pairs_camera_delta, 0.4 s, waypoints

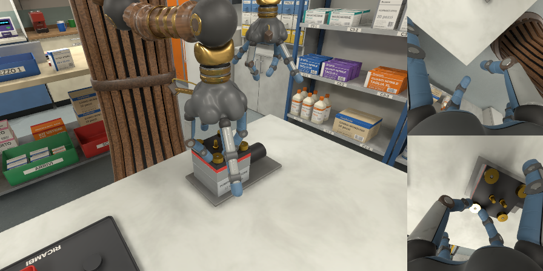R 33 43 574, 5 85 52, 97 -17 18, 22, tips 0 -21 178, 127 0 171, 3 20 179, -130 0 170. L 207 -215 854, 5 85 52, -81 34 -47, 39, tips 0 30 179, 144 0 160, 0 -29 179, -146 0 158. Camera 472, -5 -85 -52

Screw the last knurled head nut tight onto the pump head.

R: position x=+0 y=-3 z=-2 rotation rx=+0.0 ry=-0.1 rz=-0.1 grip=+11 thumb thumb_x=+0 thumb_y=-7 thumb_z=-1 index index_x=+5 index_y=+0 index_z=-3 middle middle_x=-1 middle_y=+7 middle_z=-1 ring ring_x=-4 ring_y=+0 ring_z=-2 | L: position x=+0 y=+0 z=+0 rotation rx=-0.3 ry=-0.1 rz=+0.2 grip=-1 thumb thumb_x=+0 thumb_y=+0 thumb_z=+0 index index_x=+2 index_y=+0 index_z=-2 middle middle_x=+0 middle_y=+0 middle_z=+0 ring ring_x=+0 ring_y=+0 ring_z=+0
